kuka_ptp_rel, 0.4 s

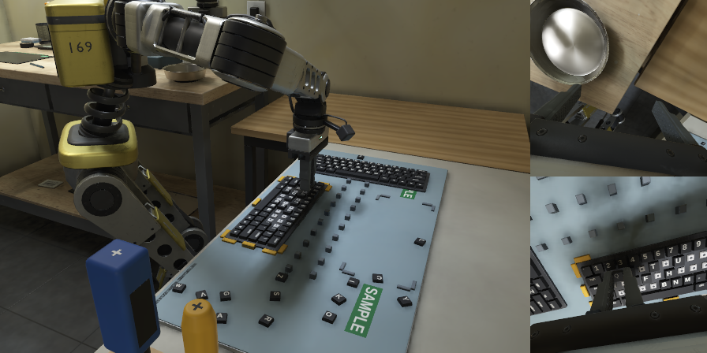R joints 85 71 -110 119 -104 70 -84, 350 -301 39, 0 -1 -100, -71 -70 1, 16. L joints 127 87 -109 135 -75 101 -70, 279 316 236, 0 0 -100, 87 -50 0, 110. Torso joints 373. Base. Camera -3 -1070 452, 29 86 -43, 95 -32 0

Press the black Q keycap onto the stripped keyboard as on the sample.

R: PTP_REL {A1 -0.71, A2 -3.33, A3 0.49, A4 -1.04, A5 -0.08, A6 -0.16, A7 1.36}
R: GRIP(15.0)
L: PTP_REL {A1 -0.04, A2 0.02, A3 -0.03, A4 -0.08, A5 -0.05, A6 -0.03, A7 -0.10}
